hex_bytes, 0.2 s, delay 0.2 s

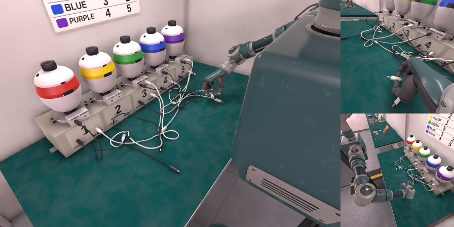R 177 498 737, -5 89 -46, -99 0 11, 0, tips 18 34 106, 20 56 108, 6 44 65, -10 41 58, -22 41 52. Base. Camera 538, -2 62 78, 100 3 0

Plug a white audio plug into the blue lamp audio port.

8E87C07008C47EC6C9FFF7FC81C7F08017E47F18008008008018177F9800800800800800800
